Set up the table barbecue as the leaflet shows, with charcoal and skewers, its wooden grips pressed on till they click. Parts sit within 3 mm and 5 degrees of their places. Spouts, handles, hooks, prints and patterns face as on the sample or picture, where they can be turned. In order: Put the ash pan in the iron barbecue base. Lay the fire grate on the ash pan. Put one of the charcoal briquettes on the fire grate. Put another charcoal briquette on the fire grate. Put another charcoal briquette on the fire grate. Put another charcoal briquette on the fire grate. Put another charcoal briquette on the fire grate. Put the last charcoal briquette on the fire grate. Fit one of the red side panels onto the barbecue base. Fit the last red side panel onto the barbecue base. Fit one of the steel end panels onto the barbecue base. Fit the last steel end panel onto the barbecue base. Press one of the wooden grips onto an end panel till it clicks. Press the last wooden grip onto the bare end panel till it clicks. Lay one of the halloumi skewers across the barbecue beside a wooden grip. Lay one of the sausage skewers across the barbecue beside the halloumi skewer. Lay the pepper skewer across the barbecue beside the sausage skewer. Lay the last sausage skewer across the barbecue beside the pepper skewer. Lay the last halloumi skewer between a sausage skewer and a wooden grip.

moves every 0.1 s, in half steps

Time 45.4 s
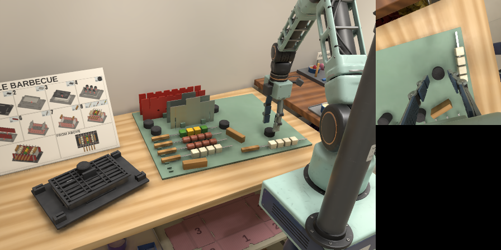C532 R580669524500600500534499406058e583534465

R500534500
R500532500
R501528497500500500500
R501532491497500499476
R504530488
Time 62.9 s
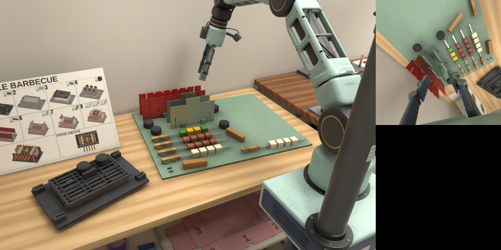C532 R515627551474597500502501400058e563544469

R565518573500508506500
R560536570499508504500
R551558561499506504500
R539578552
R524590538501502502500
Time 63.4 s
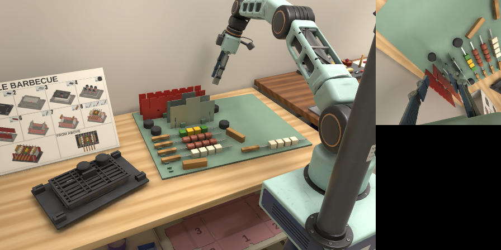C532 R528639567470595500497499400058e570563482

R514598527501502502500
R506592517503502501500
R502582512
R500558506
R499538503
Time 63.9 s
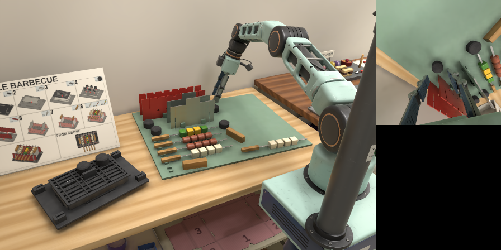C532 R530662571469595501496500400058e570578487

R499516503
hold
hold
hold
R500506500
R499514498
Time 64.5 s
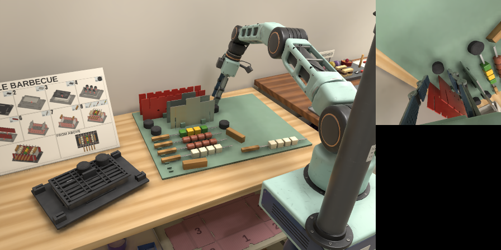C532 R530665572469595502495500400058e570579487

R499526498
R499532498
R499534498
R499530498
R500524500
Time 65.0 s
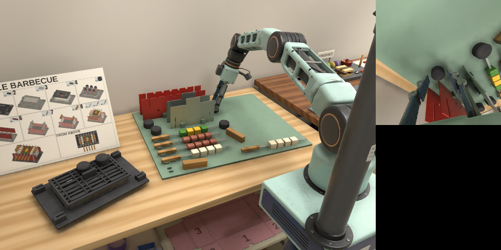C532 R530673571469595502496500400058e570583487

R500516500
R500508500
hold
hold
R500500500500500500477
